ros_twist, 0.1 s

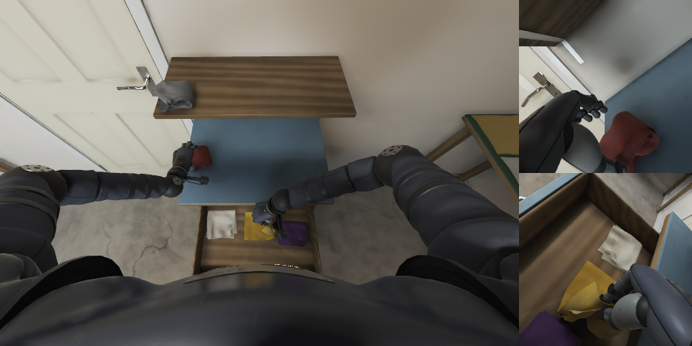R 321 -32 794, 0 -28 -96, 0 96 -28, 0, tips 12 39 125, 22 48 125, 4 52 126, -13 47 122, -27 49 109. L 571 273 878, 47 0 -88, -88 0 -47, 80, tips 15 1 125, 21 -94 126, 4 -94 125, -13 -95 122, -28 -96 107. Base. Head 0 62. Camera 115 0 1602, 47 0 -88, 0 -100 0

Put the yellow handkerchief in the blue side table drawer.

right_twist: {linear: {x: 0.002, y: 0.020, z: -0.058}, angular: {x: 0.00, y: 0.00, z: 0.00}}
right_gripper: {position: 0.000}
right_thumb: {thumb_x: 0.000, thumb_y: 0.000, thumb_z: 0.000}
right_index: {index_x: 0.000, index_y: 0.000, index_z: 0.000}
right_middle: {middle_x: 0.000, middle_y: 0.000, middle_z: 0.000}
right_ring: {ring_x: 0.000, ring_y: 0.000, ring_z: 0.000}
right_little: {little_x: 0.000, little_y: 0.000, little_z: 0.000}
left_twist: {linear: {x: 0.000, y: 0.000, z: 0.000}, angular: {x: 0.00, y: 0.00, z: 0.00}}
left_gripper: {position: 0.080}
left_thumb: {thumb_x: 0.000, thumb_y: 0.000, thumb_z: 0.000}
left_index: {index_x: 0.000, index_y: 0.000, index_z: 0.000}
left_middle: {middle_x: 0.000, middle_y: 0.000, middle_z: 0.000}
left_ring: {ring_x: 0.000, ring_y: 0.000, ring_z: 0.000}
left_little: {little_x: 0.000, little_y: 0.000, little_z: 0.000}
cmd_vel: {linear: {x: 0.000, y: 0.000}, angular: {z: 0.00}}
head: {pan: 0.00, tilt: 0.00}
